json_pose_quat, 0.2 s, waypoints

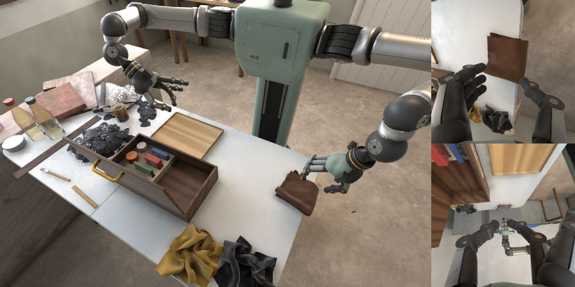R 480 -221 232, -5 75 -66, -100 -4 3, 13, tips 0 -16 145, 23 103 129, 0 14 147, -23 103 129. L 464 311 113, -3 -38 -93, 11 92 -38, 61, tips 0 40 145, 23 -38 147, 0 -39 147, -23 -38 147. Base. Camera 945 252 729, -57 -36 -74, -49 87 -4
{"right": {"position": [0.480, -0.221, 0.232], "rotation": [0.274, -0.655, 0.635, 0.305], "gripper": 0.013, "thumb": [0.000, -0.016, 0.145], "index": [0.023, 0.103, 0.129], "middle": [0.000, 0.014, 0.147], "ring": [-0.023, 0.103, 0.129]}, "left": {"position": [0.464, 0.311, 0.113], "rotation": [0.002, -0.058, -0.979, 0.193], "gripper": 0.061, "thumb": [0.000, 0.040, 0.145], "index": [0.023, -0.038, 0.147], "middle": [0.000, -0.039, 0.147], "ring": [-0.023, -0.038, 0.147]}, "base": [0.000, 0.000, 0.000]}

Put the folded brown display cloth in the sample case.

{"right": {"middle": [0.000, 0.015, 0.147]}, "left": {"position": [0.466, 0.325, 0.104], "rotation": [0.004, -0.055, -0.966, 0.252], "index": [0.023, -0.039, 0.147], "ring": [-0.023, -0.039, 0.147]}}
